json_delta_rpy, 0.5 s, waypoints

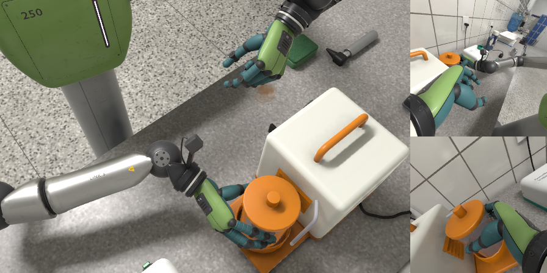R 562 213 1020, 32 88 -36, 94 -34 1, 95, tips 14 -8 124, 21 103 125, 4 100 126, -12 98 121, -28 98 105. L 314 257 1146, -32 -70 -64, -91 41 0, 22, tips 15 -21 125, 16 -73 126, 6 -43 74, -10 -40 66, -21 -39 59. Camera 745 -4 1764, -45 22 -87, 43 90 1

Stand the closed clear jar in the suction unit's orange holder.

{"right": {"position": {"x": 0.0, "y": -0.1, "z": -2.2}, "rotation": {"roll": 0.0, "pitch": 0.2, "yaw": 0.0}, "grip": 1.00, "thumb": {"thumb_x": -0.5, "thumb_y": -3.3, "thumb_z": -0.9}, "index": {"index_x": 0.4, "index_y": 3.9, "index_z": -0.8}, "middle": {"middle_x": 0.2, "middle_y": 4.8, "middle_z": -0.1}, "ring": {"ring_x": -0.3, "ring_y": 3.8, "ring_z": 0.1}, "little": {"little_x": 0.1, "little_y": 3.1, "little_z": -2.0}}, "left": {"position": {"x": 0.1, "y": 0.1, "z": 0.0}, "grip": 0.22, "thumb": {"thumb_x": 0.1, "thumb_y": 0.0, "thumb_z": 0.0}, "index": {"index_x": -0.1, "index_y": 0.4, "index_z": 0.0}, "middle": {"middle_x": -0.3, "middle_y": -0.4, "middle_z": -0.2}, "ring": {"ring_x": 0.0, "ring_y": 0.0, "ring_z": -0.5}, "little": {"little_x": 0.0, "little_y": -0.1, "little_z": 0.0}}}
